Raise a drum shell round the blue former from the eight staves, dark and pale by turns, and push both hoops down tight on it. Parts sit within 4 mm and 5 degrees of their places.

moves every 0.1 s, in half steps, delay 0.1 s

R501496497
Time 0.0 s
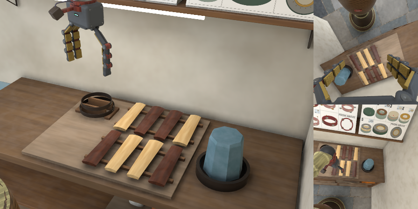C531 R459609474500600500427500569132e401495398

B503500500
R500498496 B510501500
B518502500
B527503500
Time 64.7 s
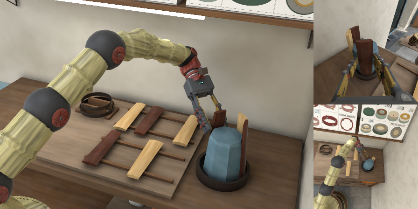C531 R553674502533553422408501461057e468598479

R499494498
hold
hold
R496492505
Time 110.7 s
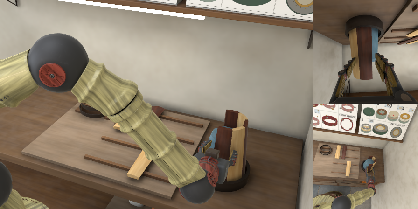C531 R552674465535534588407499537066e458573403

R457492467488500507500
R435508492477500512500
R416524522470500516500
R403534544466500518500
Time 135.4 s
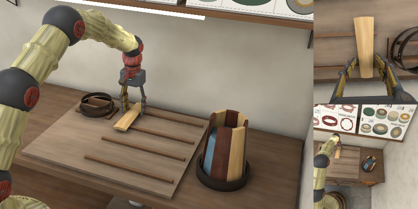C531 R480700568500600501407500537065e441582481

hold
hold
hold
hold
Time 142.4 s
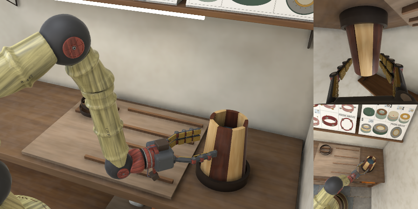C531 R541676477592501539461500592097e454574434

hold
hold
hold
hold
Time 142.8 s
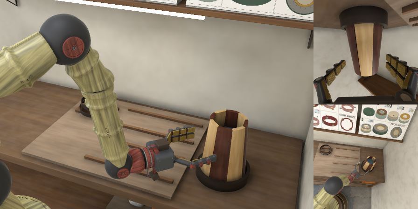C531 R541675477592501539461500592131e454574434

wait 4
R487498494
R470496485
R451496485494500501500
R441498491484498505500
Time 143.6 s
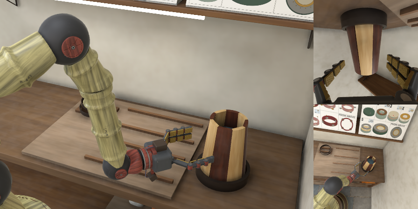C531 R539676476592502539461500592131e453573433

R434500511473496509500
R432502538460492515500
R431502564454488516500
R436504580451482515500
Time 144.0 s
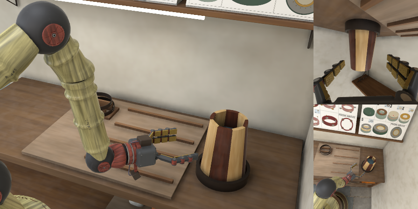C531 R526676479590515540458514589131e442565432

R440506587452476517500
R445506588453470519500
R447504587457466518500
R447506587459464517500
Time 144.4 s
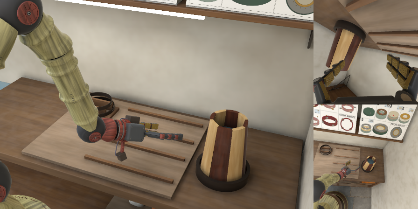C531 R513678496581539544442538572131e430555432

R447508587462460518500
R447508587464458517500
R448506584466454518500
R448506584468452517500
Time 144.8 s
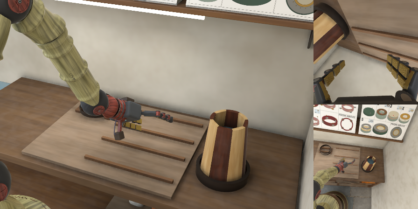C531 R502680515562561549422547541131e426550433

R448508582470450516500
R446510581472450516500
R446510578475448517500
R445508577477446516500
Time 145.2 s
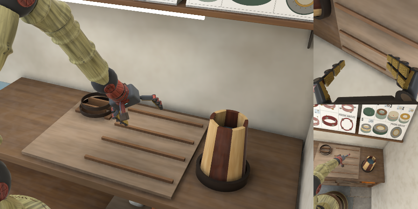C531 R492682530541576551410544505131e428550439

R442504574480446517500
R442508571480446517500
R444514570482444517500
R443516569483444519500
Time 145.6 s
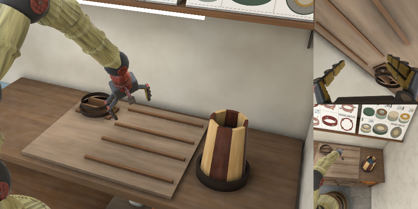C531 R479686548509589545413529459131e432556447

R443516564485446518500
R441518561486446520500
R440522556488446519500
R443526550490450518500
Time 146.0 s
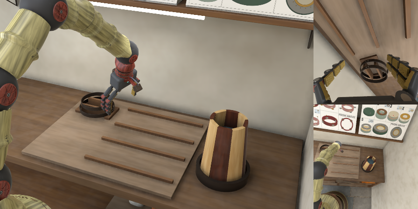C531 R466690563482593532434512426131e437566463

R447526541493460516500
R454524528495470512500
R469516514498480508500
R486506504
